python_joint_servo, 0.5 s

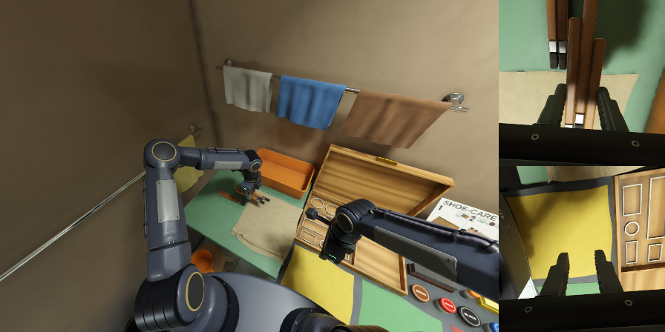R joints -14 6 4 133 -25 50 -37, 290 -166 167, 0 1 -100, 96 -30 0, 30. L joints 20 57 44 91 -64 67 -55, 514 136 64, 0 0 -100, 97 -26 0, 36. Torso joints 580. Base. Head 15 45. Camera 51 21 736, 68 18 -71, 26 -97 0
right.servo_j([-0.248, 0.102, 0.068, 2.323, -0.443, 0.873, -0.641])
right.gripper.move(0.030)
left.servo_j([0.347, 0.997, 0.771, 1.583, -1.115, 1.167, -0.961])
left.gripper.move(0.036)
torso.move(0.580)
base.move(0.000, 0.000, 0.000)
head.move(0.260, 0.787)

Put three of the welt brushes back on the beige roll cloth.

right.servo_j([-0.248, 0.104, 0.068, 2.325, -0.445, 0.870, -0.641])
left.servo_j([0.192, 1.060, 0.761, 1.653, -1.152, 1.140, -0.727])
left.gripper.move(0.033)
head.move(0.263, 0.786)
